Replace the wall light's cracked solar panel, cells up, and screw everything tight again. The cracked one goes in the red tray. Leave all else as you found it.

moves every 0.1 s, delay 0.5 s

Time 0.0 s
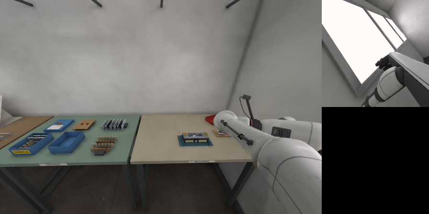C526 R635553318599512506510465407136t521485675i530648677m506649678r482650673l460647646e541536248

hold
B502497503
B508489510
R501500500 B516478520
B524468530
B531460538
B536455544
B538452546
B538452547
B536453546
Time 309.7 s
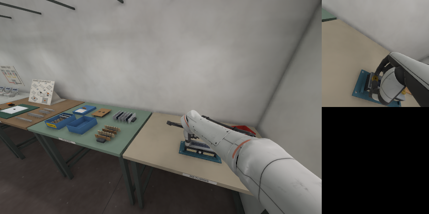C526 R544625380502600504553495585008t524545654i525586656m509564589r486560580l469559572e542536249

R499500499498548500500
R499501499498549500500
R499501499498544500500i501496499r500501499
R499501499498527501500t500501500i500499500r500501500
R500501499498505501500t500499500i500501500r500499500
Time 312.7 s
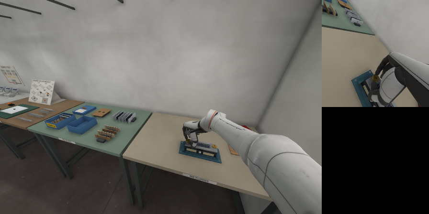C526 R543625381501600504465496594015t524540654i524592657m509562606r486557594l470555585e542536251

R499500500499458501500
R500500500498454501500
R499500500498454501500
R499500500498454501500
R499500500498459501500
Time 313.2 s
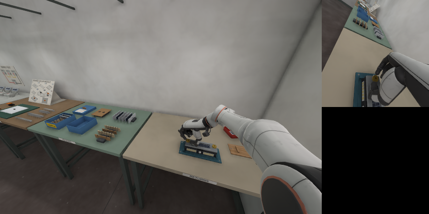C526 R543625381499600505420496560015t524540654i524592657m509562606r486557594l470555585e546538267

R499500500497475500500
R499499499497492500500
hold
hold
Rt500503500i500496499
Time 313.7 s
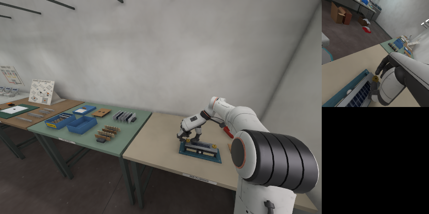C526 R542625381496600502402496480015t524541654i524592657m509562606r486557594l470555585e552547293

Rt500505500i501495499
Ri501495500
Rt500499500i501495500
Rt500497500i500495500
Rt500498500i500499500
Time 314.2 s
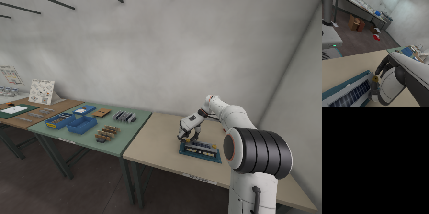C526 R542625381496600499404496473014t524541654i524592657m509562606r486557594l470555585e552549296

Rt500502499i500498498m500500499r500500499l500500499
Rt501505499i501497498m500499495r500500496l501500496
Rl501501496
Rm500500495r500500496l501501496
R501499499500502500500t500503499i500496499m500500495r500500496l501501496
R501499500500508500500r500500496
R501499500501518500500t500503499m500500496r500501496l501501497
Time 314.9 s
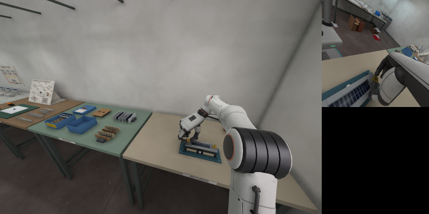C526 R542625381496600499404496474010t524543654i525586656m509562605r486557593l469555584e552549296

R501500499501532500500m500500496r500501496l500501497
R501499499501543500500t501504499i501495498m500500496r500501496l500501497
R502499499501547500500t501505499m500500496r500501496l500501497
R502499499502547500500t501505498i501494498m500501497
R502499498503542500500m500501497r499502498l500501498
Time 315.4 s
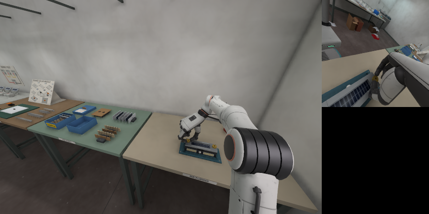C526 R542625381496600500401496487008t524544654i525586656m509561596r486557586l470557577e552547292

R501499498502539499500m500502498r499502498l500501499
R501499498502536499500
R501499498502530499500
R501500498502525499500
R501500498501524499500
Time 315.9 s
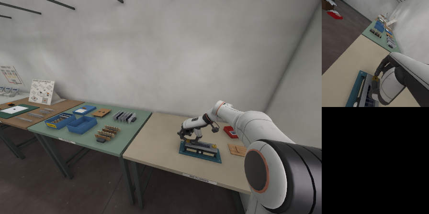C526 R542625381497600502418497558007t524545654i525585656m509562591r486558581l469558573e546538268

R501500498501523499500
R501499498501521499500
R501499499501519499500
R501500499501519499500
R500500499500519500500
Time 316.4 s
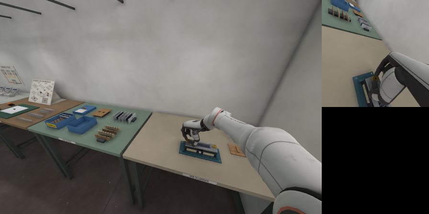C526 R543625381499600504464496593008t524545654i525585656m509564589r486560580l469559572e542536251

R500500499500520500500
R500500498500521500500
R500500498500521499500
R501500499500521499500
R501500499500521499500
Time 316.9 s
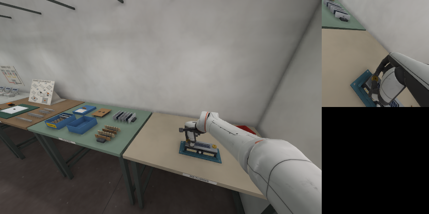C526 R543625381501600505503495600008t525545654i525585656m509564589r486560580l469559572e542537246

R500500499500527500500
R500500498499535500500
R500500498499540499500
R499500499499544499500
R499500499499546500500
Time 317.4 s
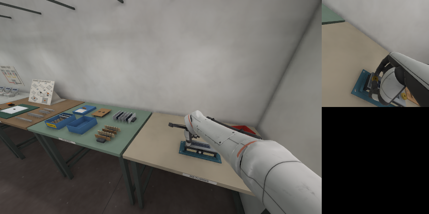C526 R544625380503600504541495591008t524545654i525585656m509564589r486560580l469559572e542536247

R499501499499548500500
R499501499498548500500t501506498i501494497r500501499
R499501499498549500500
R498501500498542501500t501504499i501496499
R499501500498524501500t500501500i500499500r500499500
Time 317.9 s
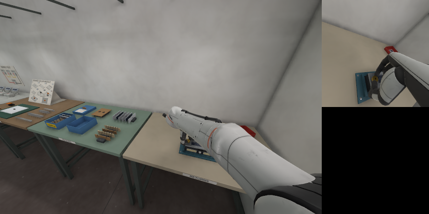C526 R544625380504600503591495542008t524544654i525584656m509564589r486560580l469559572e538538266

R500501499499502501500t500499500i500501500
R501501498499477500500t500498500i499502500
R501500498499459500500t501498500i500502500
R501500498499452501500t500498500i500503500
R502499499500452501500t500496500i500506500m500499504r500499502l500499502
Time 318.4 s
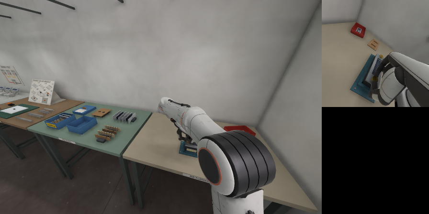C526 R543625380505600499592495462008t524544654i526584656m509564589r486561580l469559572e532546291

R501499499501453501500i499505500m500498509l501496504
R501498499501453501500t500499500m500497511r500498508l501497507
R501498499501456501500t500502500m500499510l501499504
R500498499502460501500m500500507l501500503
R500499499502464501500r500500503l501500502
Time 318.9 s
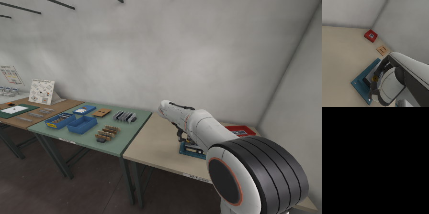C526 R544625380505600499598495518013t524541654i525588656m509564589r486559580l469559572e537539270

R501498500501470501500r500500503l500500502
R502498500501477501500m499501501r500500503l500500502
R502498500502480501500r500500503l500500502
R501498500502481501500r500500503l501500502
R501498500501481501500m500500501l501500503
